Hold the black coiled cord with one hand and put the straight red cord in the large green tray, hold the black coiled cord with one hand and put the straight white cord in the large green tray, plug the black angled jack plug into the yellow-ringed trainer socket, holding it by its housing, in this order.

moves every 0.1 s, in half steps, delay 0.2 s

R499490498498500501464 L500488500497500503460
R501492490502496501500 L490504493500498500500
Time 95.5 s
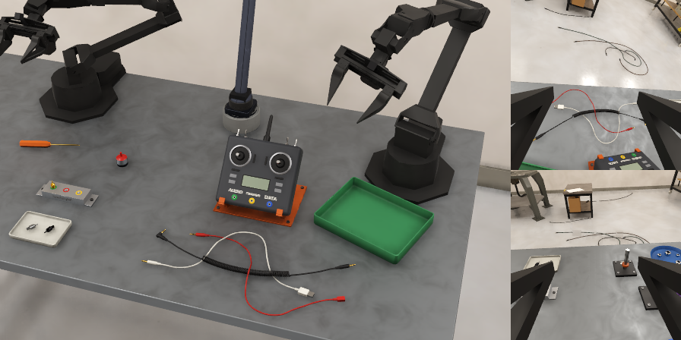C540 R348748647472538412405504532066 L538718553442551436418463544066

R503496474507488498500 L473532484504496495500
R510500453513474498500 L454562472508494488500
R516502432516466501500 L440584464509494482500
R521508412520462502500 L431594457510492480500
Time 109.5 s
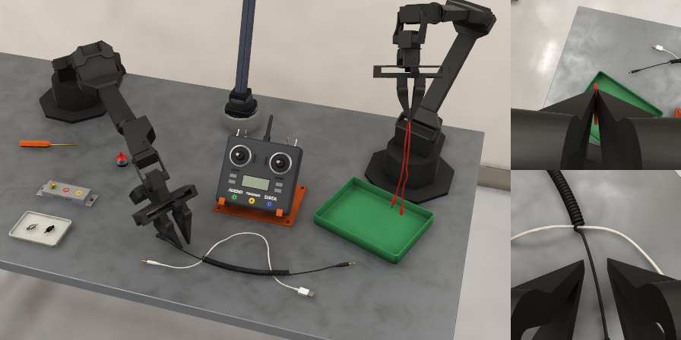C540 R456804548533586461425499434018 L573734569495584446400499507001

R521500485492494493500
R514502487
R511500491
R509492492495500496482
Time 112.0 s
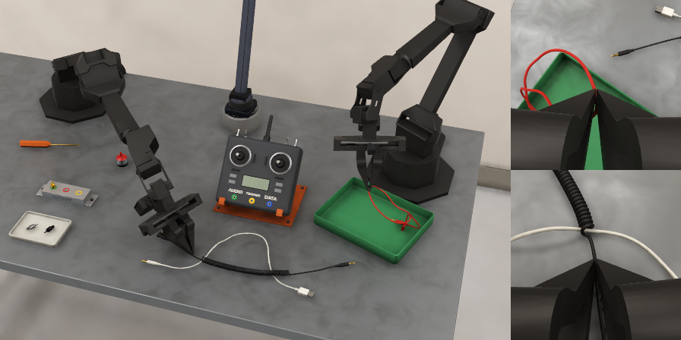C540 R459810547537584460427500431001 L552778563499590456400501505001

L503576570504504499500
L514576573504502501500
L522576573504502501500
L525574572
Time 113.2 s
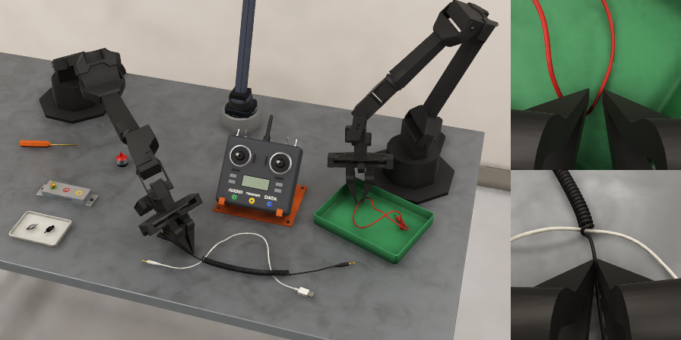C540 R459810547537584460427500431001 L554806587500593462400502506020

hold
hold
hold
hold
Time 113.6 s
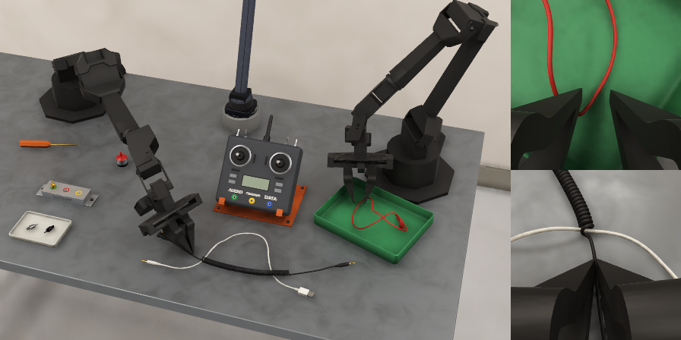C540 R459810547537584460427500431001 L554807587499592462400502506022

hold
hold
hold
hold
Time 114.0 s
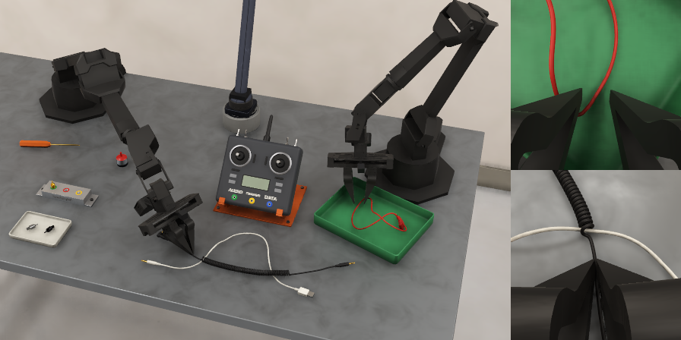C540 R459810547537584460427500431001 L554807587499592462400502506022

hold
hold
hold
hold
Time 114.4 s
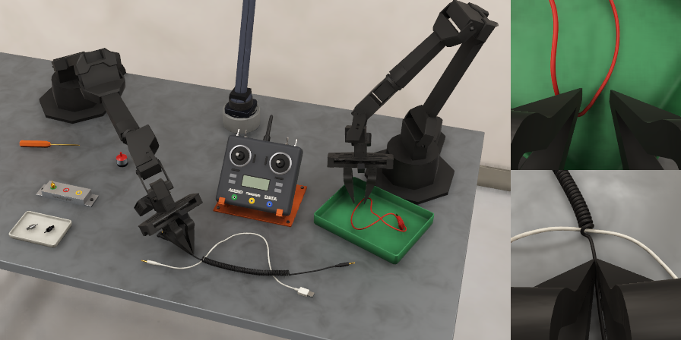C540 R459810547537584460427500431001 L554807587499592462400502506022

L497476489498500501500
L494452477497498503500
L495428467
L494416463500496506504
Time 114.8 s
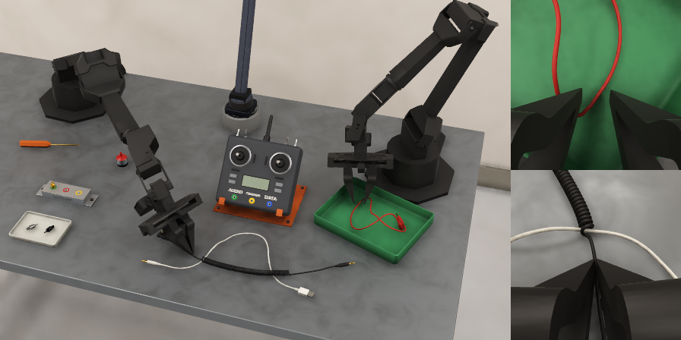C540 R459810547537584460427500431001 L555806587500592462400502506022

L494416463506492508500
L490424462512490510500
L476442460522484511500
L460460459528480510500
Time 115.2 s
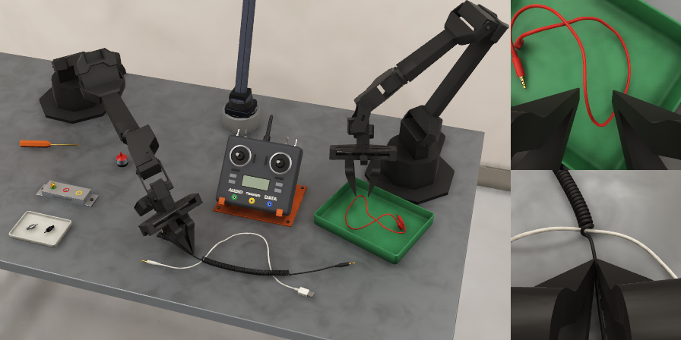C540 R459810547537584460427500431001 L555793581500593464400501505026

L446476457535476510500
L436484456536476511500
L427488456538476513500
L423490457538476513500
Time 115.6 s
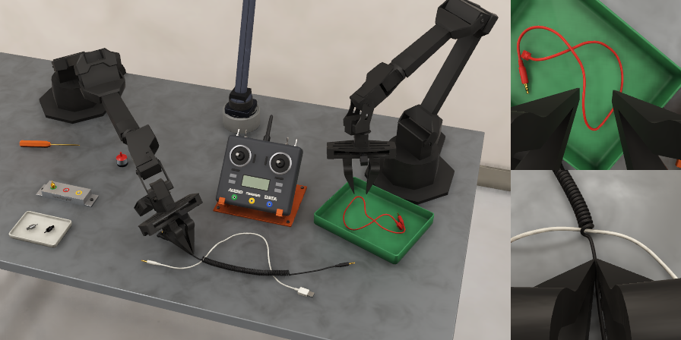C540 R459810547537584460427500431001 L550790576500598479400498495026

L416492459538476513500
L412492460536476513500
L404494459535476515500
L400494458535476515500
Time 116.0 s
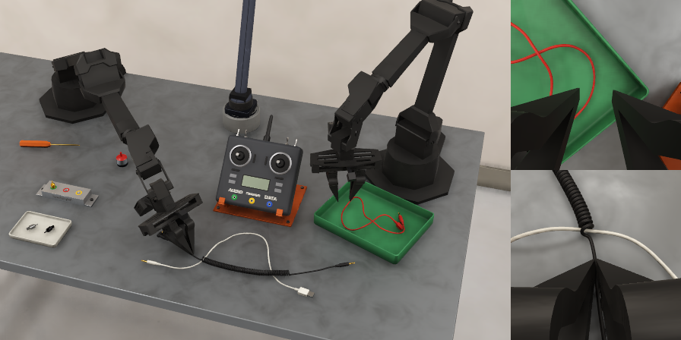C540 R459810547537584460427500431001 L539790570496600500402496481026

L395496459535476515500
L391496460535476515500
L385498460538474513500
L382500461536474513500
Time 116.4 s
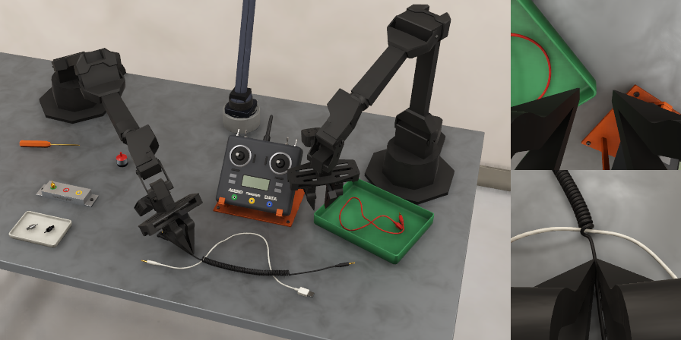C540 R459810547537584460427500431001 L525791565489597520405496468026

L383506464534476512500
L393512469530480513500
L421526477522484511500
L452536486
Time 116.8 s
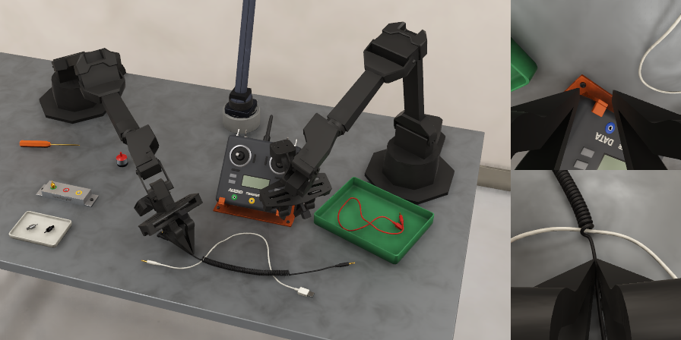C540 R459810547537584460427500431001 L507793560481591538411500455026

L476536491505494504500
L486526492501498504500
L490512493
hold
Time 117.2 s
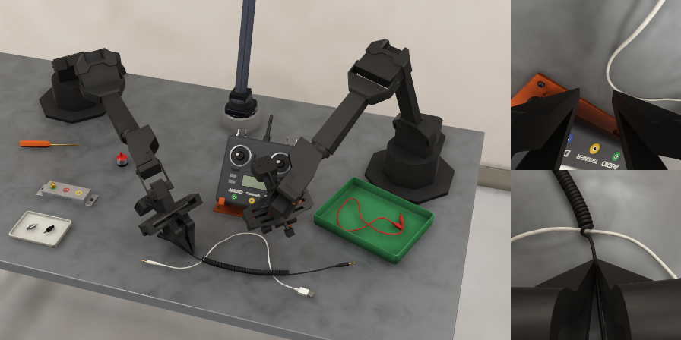C540 R459810547537584460427500431001 L501800559477587544413502450026

hold
hold
hold
hold
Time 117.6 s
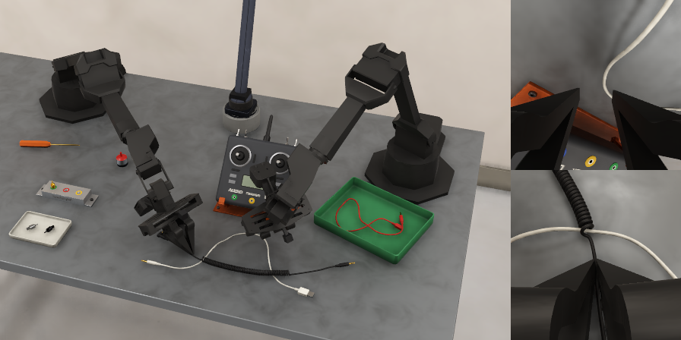C540 R459810547537584460427500431001 L500802558476587544413502450026

hold
hold
hold
hold
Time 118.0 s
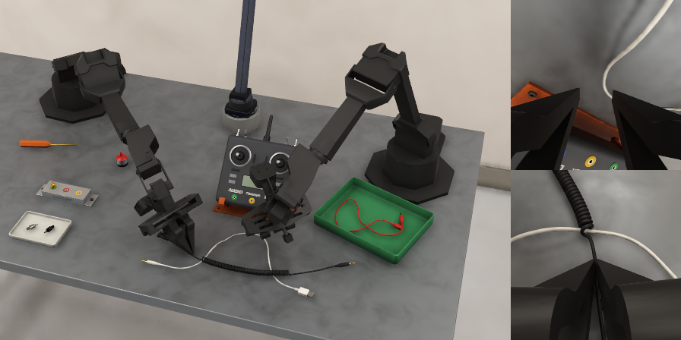C540 R459810547537584460427500431001 L500802558476587544413502450026

hold
hold
hold
hold
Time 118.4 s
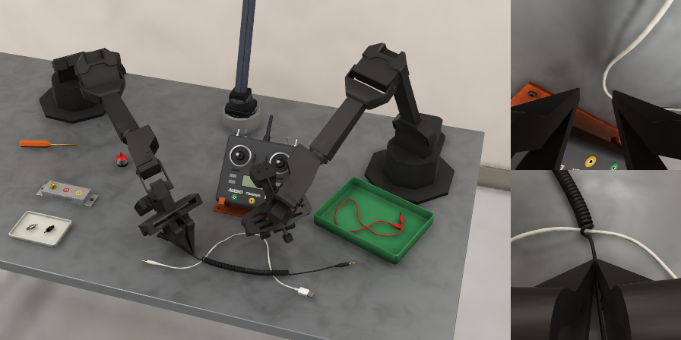C540 R459810547537584460427500431001 L500802558476587544413502450026

hold
hold
hold
L479494500
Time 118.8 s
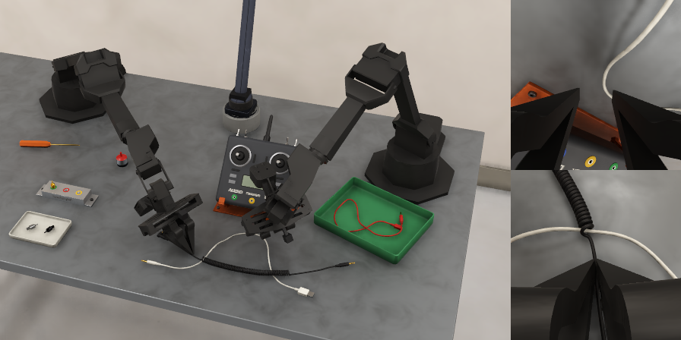C540 R459810547537584460427500431001 L500802558476587544413502450026

L468500503496498505500
L467514507497500503500
L476524510
L486524506
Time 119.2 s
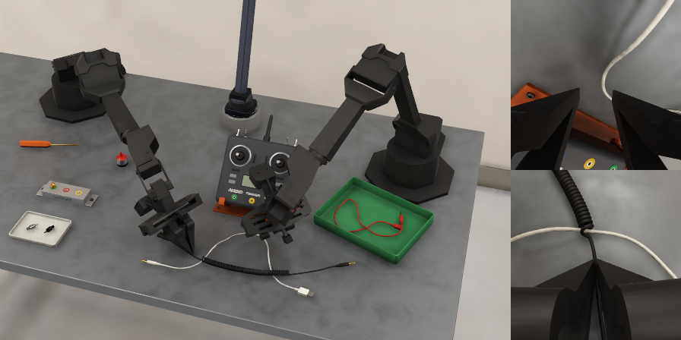C540 R459810547537584460427500431001 L499804559476587544413502450026

L492516500
hold
L496504501499502502475
hold
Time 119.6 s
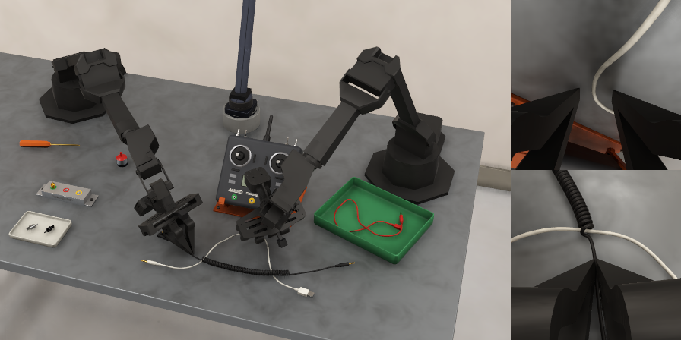C540 R459810547537584460427500431001 L497807560476587543413501450025

hold
hold
L499504504500502500500
hold
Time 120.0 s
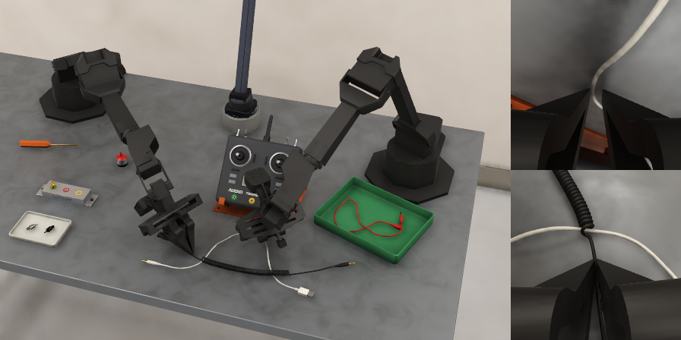C540 R459810547537584460427500431001 L496807559475587543414500450001

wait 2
R503450488491500495500 L501464496497498503500
R506418485487500494500 L503424488494492507500
R508406486 L507386483493486508500
R508400486 L511358478493480510500
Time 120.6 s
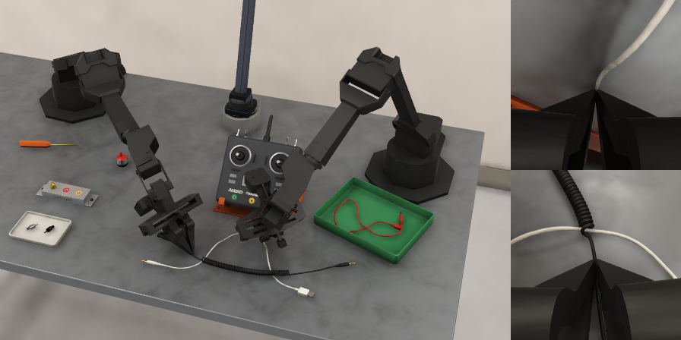C540 R459810547537584460427500431001 L497807559475586543414500449000

L521352479495474509500
R510412486 L525350484497468510500
L530348490499462512500
L535350496499460512500
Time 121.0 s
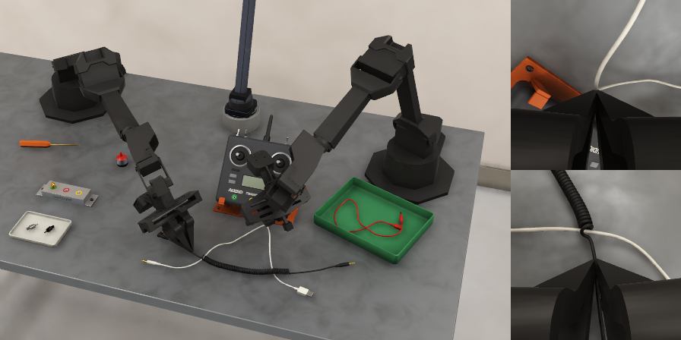C540 R459807547537584460427499431001 L500787557468586539421498438000

R510422486 L537352501499460510500
L537352501499460510500
L541352502499460512500
L546354501497458512500
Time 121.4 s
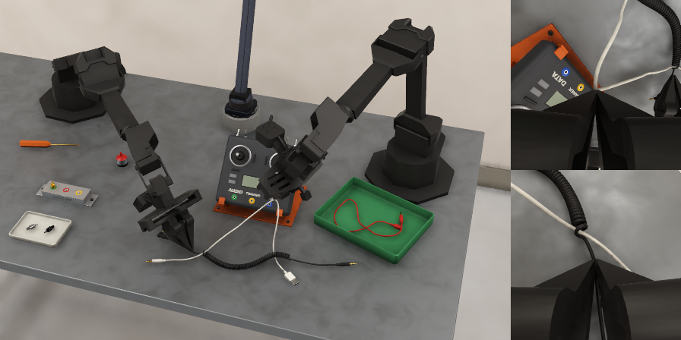C540 R459807547537584460427499431001 L504769557458585532435497424000

L553358503497458512500
L560364507497458512500
L570374516497460512500
L581382522497460512500
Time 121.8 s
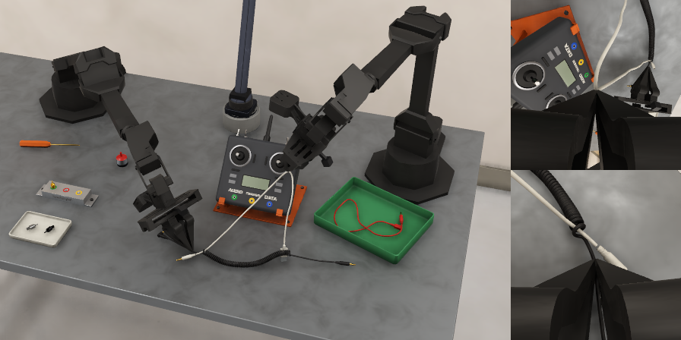C540 R459807547537584460427499431001 L512750557450583523454497411000

L590386526497460510500
L594394528497458510500
L595404530497460510500
L590420533498462508500
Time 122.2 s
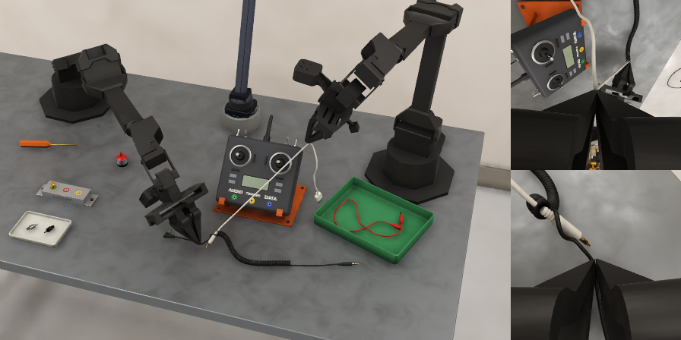C540 R464803549540582459429499429001 L524735560443581513474497403000

L585440535500466506500
L582454539501470504500
L582466539501472504500
L580474540499474504500
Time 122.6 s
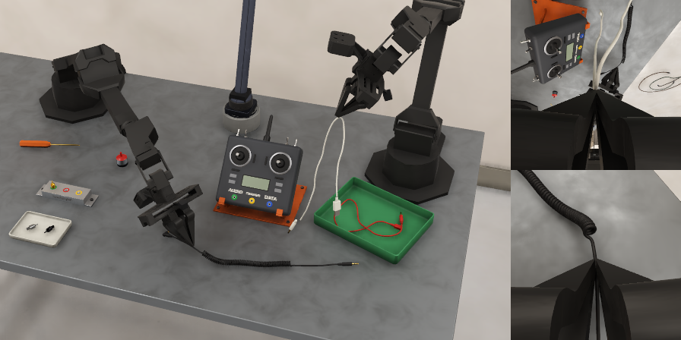C540 R459803546538582458427498431001 L538723564439580500495497400000

L577480537498474506500
L571482535498476506500
L562484531499480504500
L554486528499484504500
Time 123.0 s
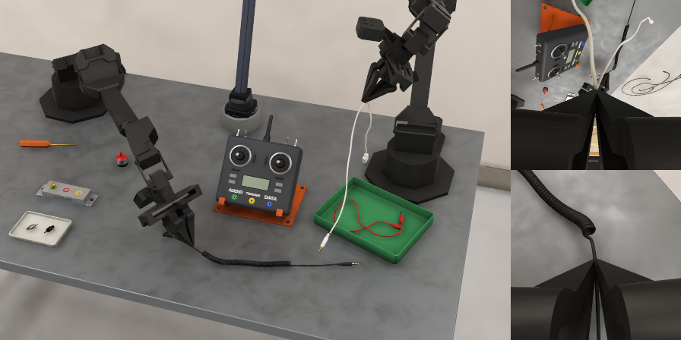C540 R459803546538582458427498431001 L551720570439579491510497401000

L547488526499488504500
L539490522499490504500
L527492516499492502500
hold
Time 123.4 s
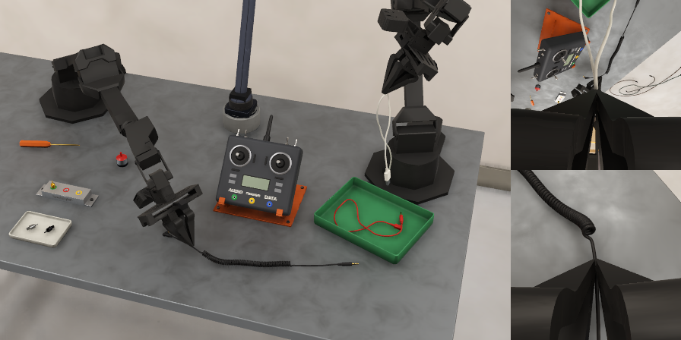C540 R459803546538582458427498431001 L561718574439578486520498402000

hold
hold
hold
hold
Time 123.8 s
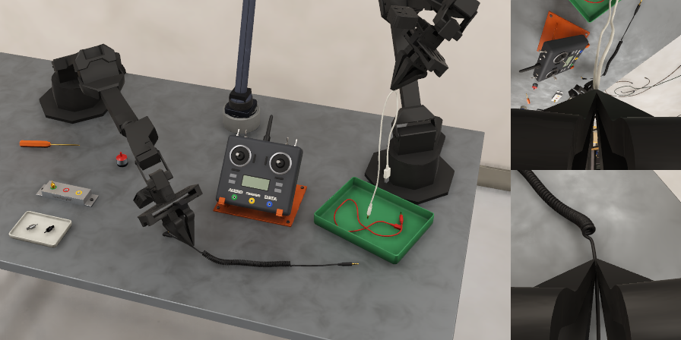C540 R459803546538582458427498431001 L563718575439578485523499403000

hold
hold
hold
hold
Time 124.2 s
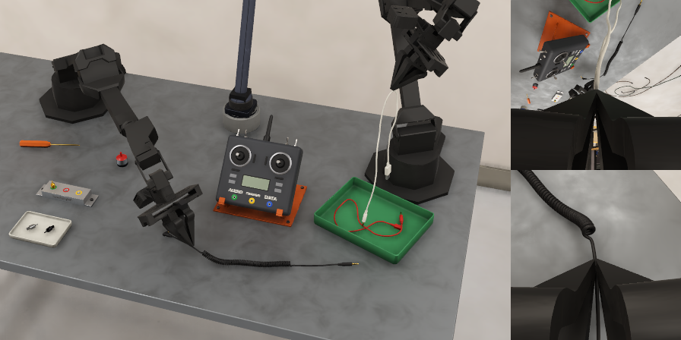C540 R459803546538582458427498431001 L563718575439578485523499403000

hold
hold
hold
hold
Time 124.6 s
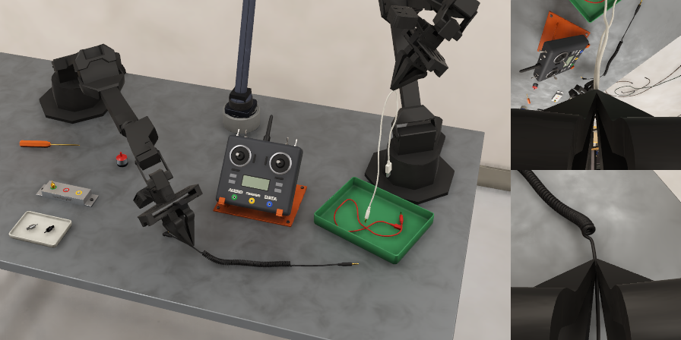C540 R459803546538582458427498431001 L563718575439578485523499403000

hold
hold
hold
hold
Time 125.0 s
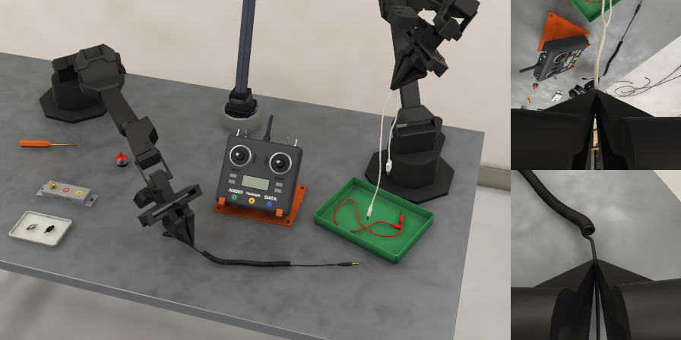C540 R459803546538582458427498431001 L563718575439578485523499403000

hold
hold
hold
hold
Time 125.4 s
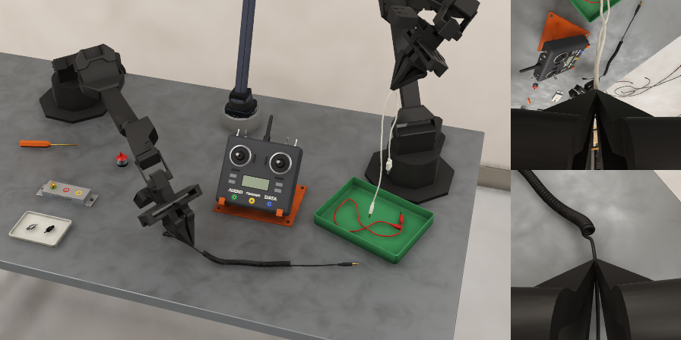C540 R459803546538582458427498431001 L563718575439578485523499403000

hold
hold
hold
hold
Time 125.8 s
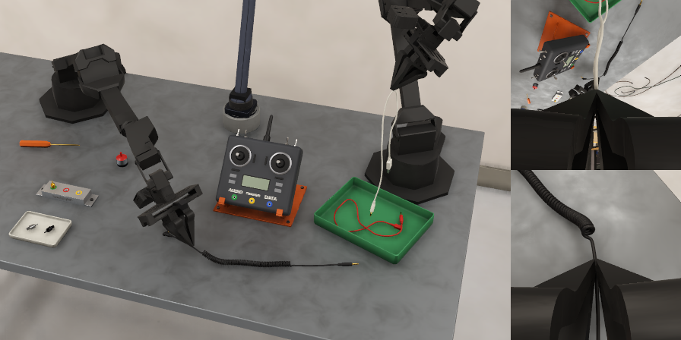C540 R459803546538582458427498431001 L563718575439578485523499403000

hold
hold
hold
hold
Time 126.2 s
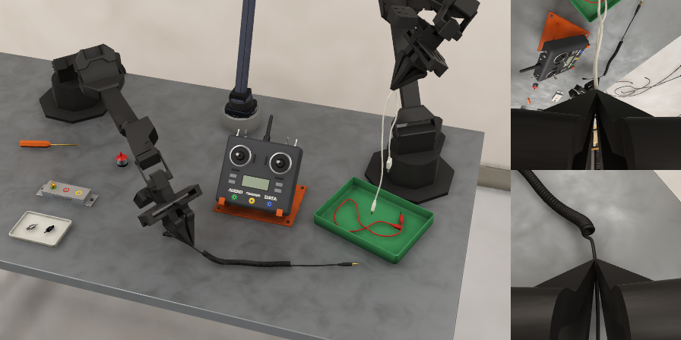C540 R459803546538582458427498431001 L563718575439578485523499403000

hold
hold
hold
hold
